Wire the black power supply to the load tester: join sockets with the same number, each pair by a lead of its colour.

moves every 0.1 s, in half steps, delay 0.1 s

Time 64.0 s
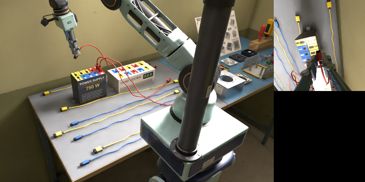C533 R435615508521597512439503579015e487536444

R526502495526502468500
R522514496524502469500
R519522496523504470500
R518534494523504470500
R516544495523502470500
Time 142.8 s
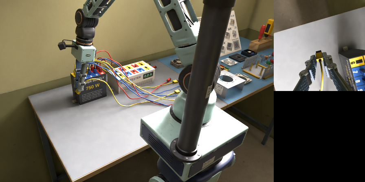C533 R446634465486599490443500582020e512510431

R486474551521500469500
R482476549521500469500
R478482547523498470500
R475486544523498470500
R475492539521500472500
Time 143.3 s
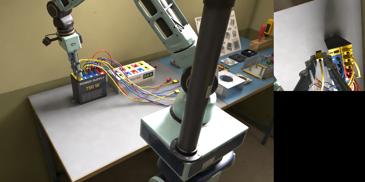C533 R442627478515598509443501582020e498518427

R473496538521500472500
R472504536521500472500
R474510535519500473500
R483516528513498480500
R496518521507498490500
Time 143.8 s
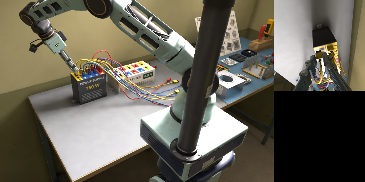C533 R434627488540588526443501582020e480537426

R502510513
hold
hold
hold
hold
R503508500
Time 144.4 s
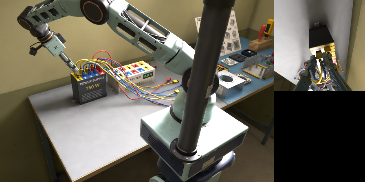C533 R434629490542587528443501582020e477542427

R506514501502502499500
R504514499
R500510500
R500512500
R500516500
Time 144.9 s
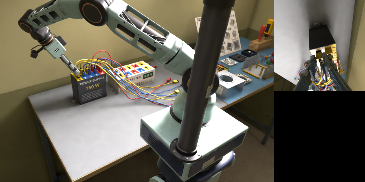C533 R435632490542586528443501582020e476543427

R500514500
hold
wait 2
R500506500
R500502500498500501510
R500500500498500501505
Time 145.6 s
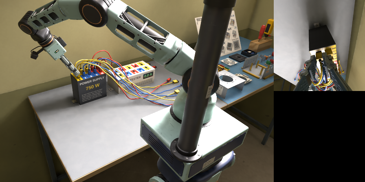C533 R435632490542586529443501582020e476543427

hold
hold
R501498502
R502490503
R506480505
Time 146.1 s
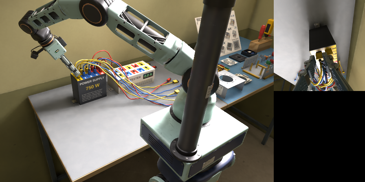C533 R435632490542586528443501582024e476543427

R512482509
R516492511500498500500
R510498507
hold
hold
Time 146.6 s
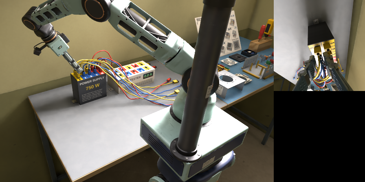C533 R438629492542586528443501582025e478540427

R500502500500500500485
hold
hold
hold
hold
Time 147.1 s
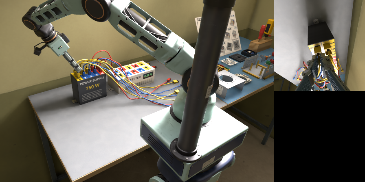C533 R438629492542586528443501582010e478540427

R500506500
R500512500
R500518500
R502526499
R500536500
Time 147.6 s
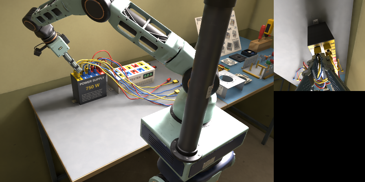C533 R438630492541586529443500582010e478540427

R500542500
R500536500
hold
R502524499
R502512499
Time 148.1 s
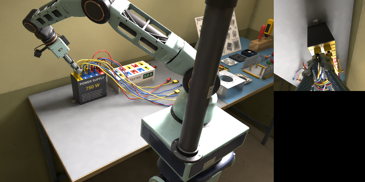C533 R438631492541586529443500582009e477541427

R502510499
R502508499
hold
hold
R500496497500500500504
R500486497
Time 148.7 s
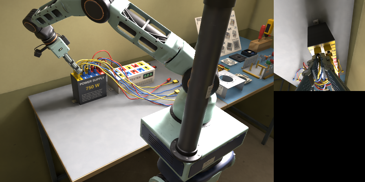C533 R438631492541586529443500582009e478541427

R495480496
R488482494
R480480487
R478476481499500498512
R485474474497494492500
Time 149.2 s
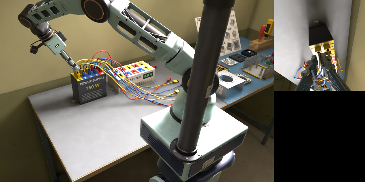C533 R435626490541586529443500582015e478540427

R494478469492484486500
R510488470487478480500
R525500474486476478500
R536508478485476476500
R543510480482476476500
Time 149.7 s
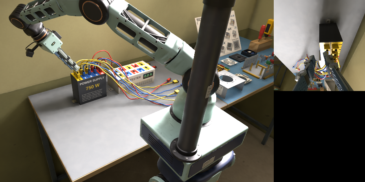C533 R438623482551581528430520568025e477541424

R548514484482476476500
R552516486482478479500
R558518484479478478500
R562518486479478478500
R569522488477478480500
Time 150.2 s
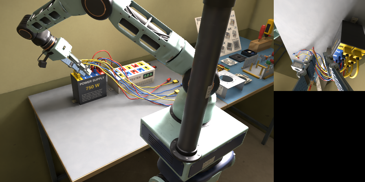C533 R453627477561575525424547546025e480536423

R572522489477480480500
R573522490476480481500
R575524493476480481500
R578524494475480484500
R581524494474480482500
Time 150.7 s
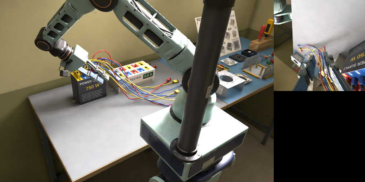C533 R471633475568569522427565521025e483532424

R582522498474480482500
R582526498472482483500
R583524500472482486500
R584524502472482486500
R585524503471482485500
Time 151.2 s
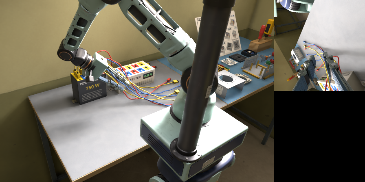C533 R496640474575564518438577486025e488528429

R584524504469482486500
R583522507470482487500
R583522507469484489500e516500538
R582522508469484489500e516502541
R580522510469484489500
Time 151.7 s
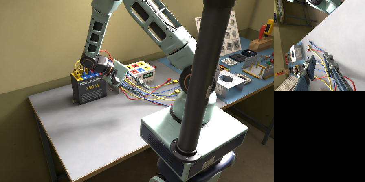C533 R517646475580559513451576457025e491528436

R577520509470484490500
R576520510468484491500
R574520515467484493500
R572520516467486493500
R568518514467486493500
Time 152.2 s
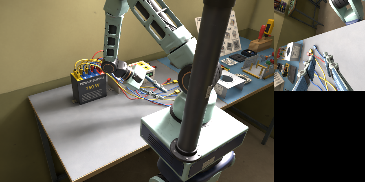C533 R538652478583556507465562429025e495530447

R565518513468484494500
R564516515468484494500
R561516514466486495500
R556516515466486495500
R554516515468486497500
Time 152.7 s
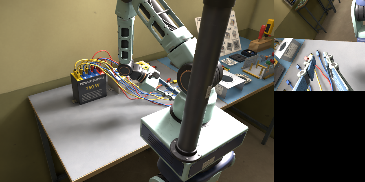C533 R555656482585553501478537410025e499534458

R552516513466486498500
R552516516466486498500
R552520519468486497500
R548524517472488499500
R537524512480494500500
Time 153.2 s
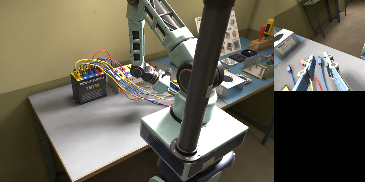C533 R569661486586550495491507401025e506540469

R523520508490496500500
R508512504
R501504502
hold
hold
R504510502500500500496
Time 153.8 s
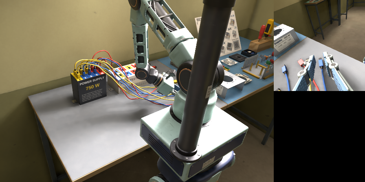C533 R574665487586550494493500400025e508544474

R508518504500498500500
R507522502
R502520499
R499522498
R500522500
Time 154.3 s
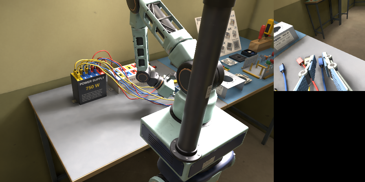C533 R575669488587550495494500400021e507548476

R500520500
R500514500
R500510500
R500510500500500503490
R500510500500500503490
